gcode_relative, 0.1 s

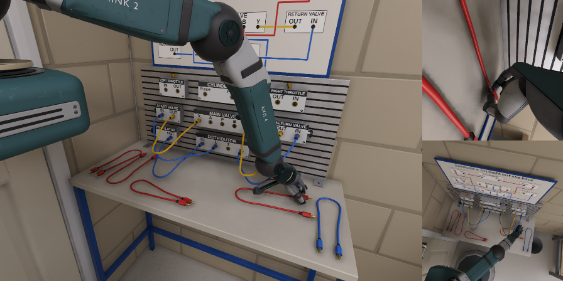R 620 -388 4, 9 -65 -76, 99 14 -1, 0, tips 18 36 105, 19 58 107, 6 44 65. Camera -59 -391 466, 81 43 -39, 47 -88 2

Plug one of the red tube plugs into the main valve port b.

G91 G1 X-13.9 Y-1.4 Z13.0 A-0.5 B1.5 C0.4 S0.0
M100 (thumb) -0.9 -4.0 3.1
M100 (index) -0.6 3.8 3.6
